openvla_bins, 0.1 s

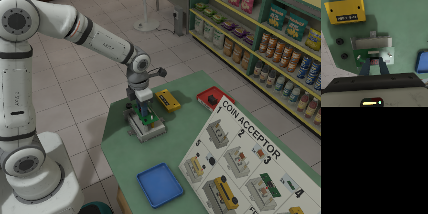R -67 12 1022, 4 72 69, 47 60 -65, 25. Base. Camera 807, -4 -72 -69

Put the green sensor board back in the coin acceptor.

128 130 129 128 128 128 39 128 128 128
